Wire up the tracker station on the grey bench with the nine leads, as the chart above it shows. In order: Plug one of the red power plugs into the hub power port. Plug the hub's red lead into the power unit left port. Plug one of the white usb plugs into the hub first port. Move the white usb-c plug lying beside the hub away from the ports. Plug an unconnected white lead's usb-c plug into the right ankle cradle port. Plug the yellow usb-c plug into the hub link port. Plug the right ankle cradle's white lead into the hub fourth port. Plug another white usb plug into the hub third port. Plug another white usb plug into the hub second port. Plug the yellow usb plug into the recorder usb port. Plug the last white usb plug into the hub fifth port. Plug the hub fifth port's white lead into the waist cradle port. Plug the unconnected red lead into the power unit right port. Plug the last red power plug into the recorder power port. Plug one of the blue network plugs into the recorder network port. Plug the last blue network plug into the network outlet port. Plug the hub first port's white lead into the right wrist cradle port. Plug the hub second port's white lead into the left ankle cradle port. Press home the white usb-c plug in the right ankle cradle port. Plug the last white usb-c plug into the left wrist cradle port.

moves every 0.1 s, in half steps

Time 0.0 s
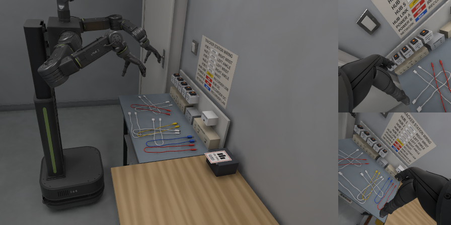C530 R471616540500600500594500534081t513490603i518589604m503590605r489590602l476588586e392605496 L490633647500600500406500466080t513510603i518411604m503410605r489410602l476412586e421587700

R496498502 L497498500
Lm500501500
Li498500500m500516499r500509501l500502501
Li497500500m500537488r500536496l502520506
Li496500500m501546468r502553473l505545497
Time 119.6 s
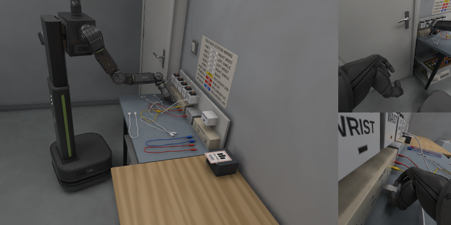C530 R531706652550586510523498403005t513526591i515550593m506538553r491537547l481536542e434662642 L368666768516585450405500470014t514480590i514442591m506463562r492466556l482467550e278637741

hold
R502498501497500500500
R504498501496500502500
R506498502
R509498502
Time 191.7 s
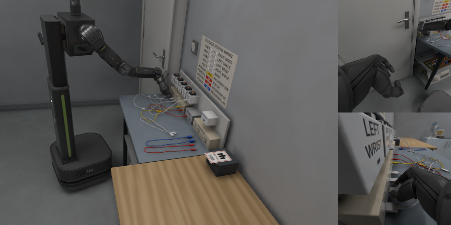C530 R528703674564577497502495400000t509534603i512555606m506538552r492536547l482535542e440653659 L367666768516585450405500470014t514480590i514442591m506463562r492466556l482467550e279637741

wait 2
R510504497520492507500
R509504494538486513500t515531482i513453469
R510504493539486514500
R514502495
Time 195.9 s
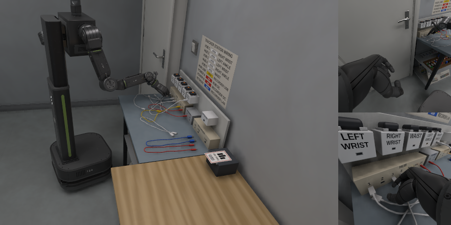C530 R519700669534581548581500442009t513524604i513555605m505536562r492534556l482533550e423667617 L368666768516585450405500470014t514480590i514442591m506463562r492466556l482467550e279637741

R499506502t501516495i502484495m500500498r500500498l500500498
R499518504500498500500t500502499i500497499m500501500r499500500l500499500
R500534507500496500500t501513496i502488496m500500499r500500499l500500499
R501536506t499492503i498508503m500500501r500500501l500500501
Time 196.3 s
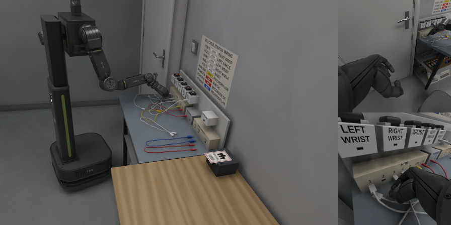C530 R519703669534581548582500443000t513535601i515545602m505537561r492534555l482533549e423667618 L368666768516585450405500470014t514480590i514442591m506463562r492466556l482467550e279637741

R498528503t500503500i500497500m500500499r500500499l500500499
R495518504t499491502i498508502m500500501r500500501l500500501
R489514504t500494501
R487512508
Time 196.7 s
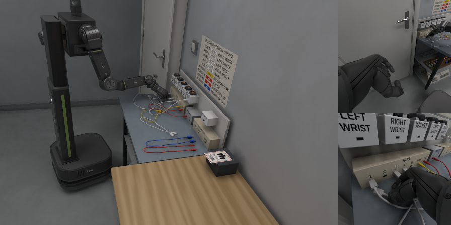C530 R519706670534581548582500443004t513528604i513551605m505537562r492534555l482533550e422668619 L368666768516585450405500470014t514480590i514442591m506463562r492466556l482467550e279637741

R488512509
hold
R500504503
R507502498
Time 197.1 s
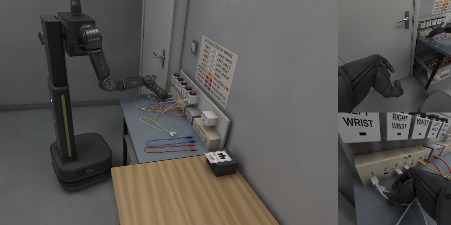C530 R518708671534581548582500443007t513525604i513553605m505537562r492534556l482533550e421668620 L368666768516585450405500470014t514480590i514442591m506463562r492466556l482467550e279637741

R515500494
R520500490
R523498490
R521500488
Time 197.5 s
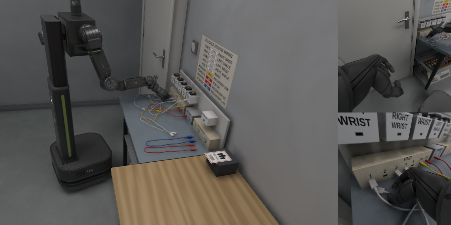C530 R521708670534581548582500443007t513525604i513553605m505537562r492534556l482533550e423668620 L368666768516585450405500470014t514480590i514442591m506463562r492466556l482467550e279637741

R520498487
R514498491
hold
hold
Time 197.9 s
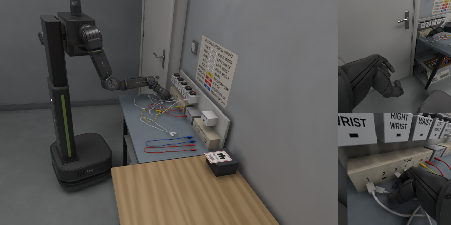C530 R522708669534581548582500443007t513525604i513553605m506536562r492534556l482533550e425667621 L367666768516585450405500470014t514480590i514442591m506463562r492466556l482467550e279637741

hold
R502500501491496508500t500498500i500502500
R502498504482492514500e530486500
R505496506470490520500m499501501
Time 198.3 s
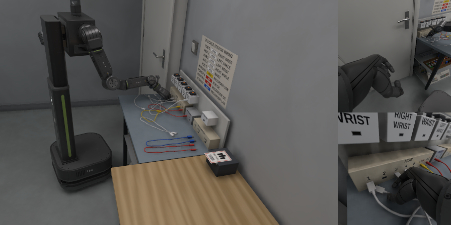C530 R522708670530584545583500444009t513524604i513555605m506536562r492534555l482533550e426666621 L367666768516585450405500470014t514480590i514442591m506463562r492466556l482467550e279637741

R511496508465488524500
R514496508469490522500
R517498508479494514500r500501500
R511498508
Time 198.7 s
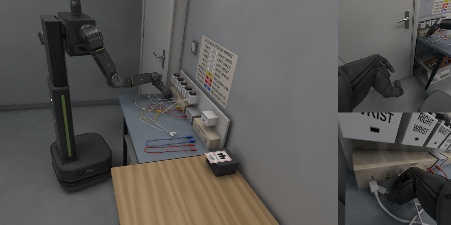C530 R524708671520592533585500448010t513523604i513555605m505537563r492534555l482533550e434663624 L368666768516585450405500470014t514480590i514442591m506463562r492466556l482467550e279637741

R504498511
R498498513m501500500
R496500515r500499500
R496500515
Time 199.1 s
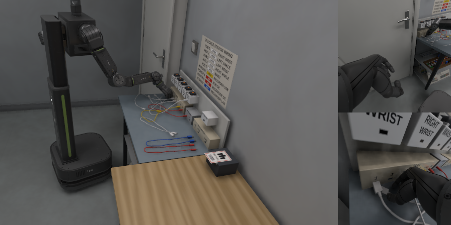C530 R525708673519593531585500448010t513523604i513555605m506537563r492534555l482533550e435662626 L368666768516585450405500470014t514480590i514442591m506463562r492466556l482467550e279637741

R500500513
R501498508
R501498506
Rt500500501
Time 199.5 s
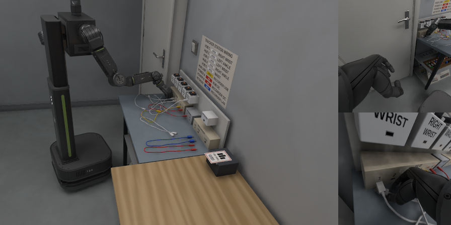C530 R525708674519593531586500448010t512523604i513555605m506537563r492533555l482533550e435662627 L368666768516585450405500470014t514480590i514442591m506463562r492466556l482467550e279637741

hold
hold
Rt501501500
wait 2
R500500500
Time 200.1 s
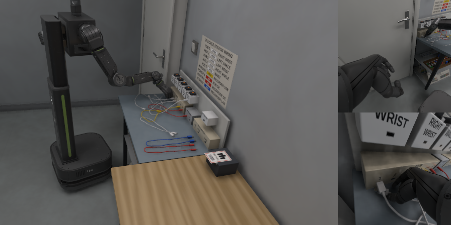C530 R525708675519593531586500448010t512524605i513555605m506537563r492533555l482533550e435662628 L368666768516585450405500470014t514480590i514442591m506463562r492466556l482467550e279637741

hold
hold
hold
R498500499500498500500t501503500
R497500500t500506500i500497501
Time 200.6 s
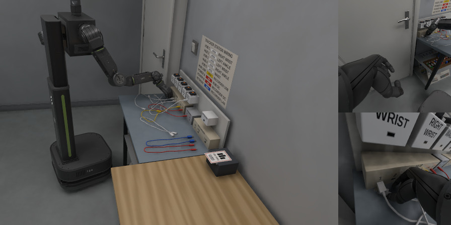C530 R525708675518593531586500449009t512525605i513555605m506537563r492533555l482533550e435662628 L368666768516585450405500470014t514480590i514442591m506463562r492466556l482467550e279637741

hold
R497500498500498500500t500506499i500495500
R495502494500496500500t501506500i501493500
R494500488500494500500t501506500i501494500
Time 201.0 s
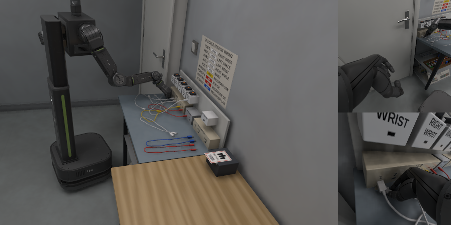C530 R524708675518593531587500450000t513531605i513549606m506537563r492533555l482533550e435662627 L368666768516585450405500470014t514480590i514442591m506463562r492466556l482467550e279637741

R488500479500488500500t500505500i501494500
R484500471500482500500t499503499i500495499
R478500466500476500500t500509497i501490497m499500499r500500499l501500499
R475500464500472500500t500510496i502489496m500500497r500500498l501500498
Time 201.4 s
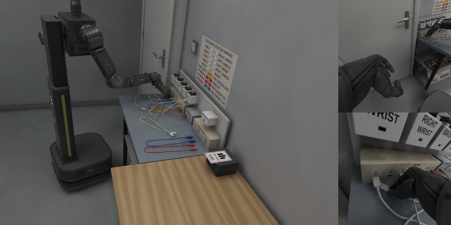C530 R522708671515593533591500458000t513533605i514546606m505537562r492533555l482533550e433663621 L368666768516585450405500470014t514480590i514442591m506463562r492466556l482467550e279637741

R475500466500472500500t500510497r500500497
R477500470500476500500m500500497l500500498
R484500478500482500500m500500497l500500498
R488500486500488500500r500501499
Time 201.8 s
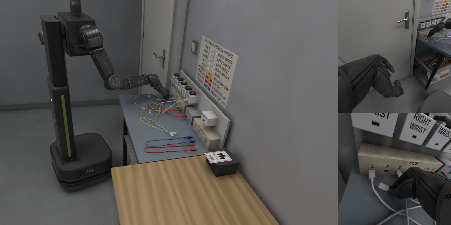C530 R518708667511593534595500469000t514534605i514545606m505537558r492533552l482533547e431662613 L368666768516585450405500470014t514480590i514442591m506463562r492466556l482467550e279637741

Rr500501499l500501499
R496500495500496500500r500501499l500501499
Rr500501498
hold
